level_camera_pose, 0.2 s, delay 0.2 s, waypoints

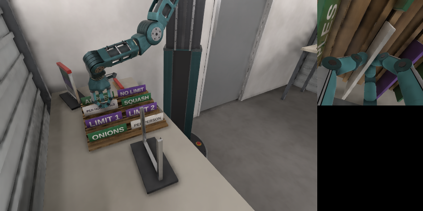R -267 430 655, 0 100 0, 42 0 -91, 1, tips 0 -13 152, 6 3 151, -6 3 150. Base. Camera 519, -1 56 83, 100 1 0
R433607414500600500542500409001t500500500i500500500m500500500 B500500500

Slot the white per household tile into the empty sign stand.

R434597412486599494545501411014t500523486i477487482m521488483
